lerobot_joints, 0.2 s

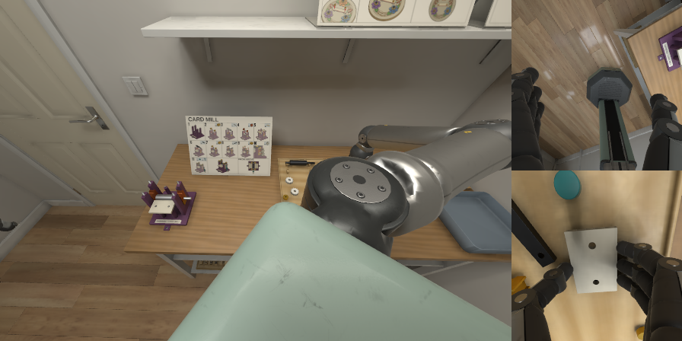R joints 86 126 -120 91 -58 1 -67, 58 -700 24, -1 0 -100, -53 85 1, 52, tips 0 -38 145, 23 31 147, 0 31 146, -23 31 146. L joints 132 21 -130 82 -74 41 -126, 594 191 373, 0 0 -100, 0 -100 0, 126, tips 0 76 145, 23 -74 147, 0 -74 147, -23 -74 147. Torso joints 817. Base. Head -54 48. Camera 99 -65 702, 39 -54 -74, -81 -59 0
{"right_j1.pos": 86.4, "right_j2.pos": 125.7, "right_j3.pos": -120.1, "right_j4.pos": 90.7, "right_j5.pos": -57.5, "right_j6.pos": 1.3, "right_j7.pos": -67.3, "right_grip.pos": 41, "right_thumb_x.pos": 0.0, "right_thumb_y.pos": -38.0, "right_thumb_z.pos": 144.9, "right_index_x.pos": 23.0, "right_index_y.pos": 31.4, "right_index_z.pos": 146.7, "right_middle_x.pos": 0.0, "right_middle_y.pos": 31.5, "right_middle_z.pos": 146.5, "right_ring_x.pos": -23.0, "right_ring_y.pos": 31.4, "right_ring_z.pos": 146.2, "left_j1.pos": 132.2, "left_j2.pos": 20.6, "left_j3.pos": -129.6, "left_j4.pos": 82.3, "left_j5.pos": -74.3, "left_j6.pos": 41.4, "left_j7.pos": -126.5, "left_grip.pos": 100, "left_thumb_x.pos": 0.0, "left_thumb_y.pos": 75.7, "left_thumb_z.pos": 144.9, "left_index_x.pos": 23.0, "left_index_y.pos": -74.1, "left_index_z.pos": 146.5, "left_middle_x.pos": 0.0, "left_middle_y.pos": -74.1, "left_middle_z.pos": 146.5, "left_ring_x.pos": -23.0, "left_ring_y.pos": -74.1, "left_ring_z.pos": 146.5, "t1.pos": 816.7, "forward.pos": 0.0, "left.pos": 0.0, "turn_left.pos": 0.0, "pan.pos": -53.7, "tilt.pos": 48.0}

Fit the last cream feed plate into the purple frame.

{"right_j1.pos": 85.7, "right_j2.pos": 126.0, "right_j3.pos": -119.0, "right_j4.pos": 91.3, "right_j5.pos": -58.0, "right_j6.pos": 1.5, "right_j7.pos": -67.5, "right_grip.pos": 29, "right_thumb_x.pos": 0.0, "right_thumb_y.pos": -30.3, "right_thumb_z.pos": 144.1, "right_index_x.pos": 23.0, "right_index_y.pos": 27.8, "right_index_z.pos": 146.0, "right_middle_x.pos": 0.0, "right_middle_y.pos": 29.0, "right_middle_z.pos": 145.9, "right_ring_x.pos": -23.0, "right_ring_y.pos": 28.6, "right_ring_z.pos": 146.1, "left_j1.pos": 132.2, "left_j2.pos": 20.7, "left_j3.pos": -129.6, "left_j4.pos": 82.3, "left_j5.pos": -74.3, "left_j6.pos": 41.4, "left_j7.pos": -126.5, "left_grip.pos": 100, "left_thumb_x.pos": 0.0, "left_thumb_y.pos": 75.7, "left_thumb_z.pos": 144.9, "left_index_x.pos": 23.0, "left_index_y.pos": -74.1, "left_index_z.pos": 146.5, "left_middle_x.pos": 0.0, "left_middle_y.pos": -74.1, "left_middle_z.pos": 146.5, "left_ring_x.pos": -23.0, "left_ring_y.pos": -74.1, "left_ring_z.pos": 146.5, "t1.pos": 816.6, "forward.pos": -0.1, "left.pos": 0.0, "turn_left.pos": 0.0, "pan.pos": -53.7, "tilt.pos": 48.0}
